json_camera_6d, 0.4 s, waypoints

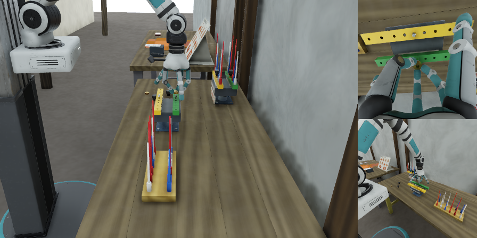R -12 -116 1215, -2 91 41, 87 -19 46, 17, tips 0 -16 146, 104 -34 137, 10 14 147, -10 13 147, -98 -32 140. Base. Camera 561, 2 -91 -42
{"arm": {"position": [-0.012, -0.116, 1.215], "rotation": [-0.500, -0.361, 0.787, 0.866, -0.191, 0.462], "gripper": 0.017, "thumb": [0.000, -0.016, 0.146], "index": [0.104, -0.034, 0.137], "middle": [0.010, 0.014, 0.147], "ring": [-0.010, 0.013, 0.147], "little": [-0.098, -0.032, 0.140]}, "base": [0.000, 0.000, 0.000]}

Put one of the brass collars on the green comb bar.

{"arm": {"position": [-0.012, -0.106, 1.219], "rotation": [-0.500, -0.352, 0.791, 0.866, -0.193, 0.461], "gripper": 0.002, "thumb": [0.000, -0.011, 0.144], "index": [0.105, -0.034, 0.137], "middle": [0.008, 0.011, 0.145], "ring": [-0.007, 0.010, 0.145], "little": [-0.098, -0.032, 0.140]}, "base": [0.000, 0.000, 0.000]}
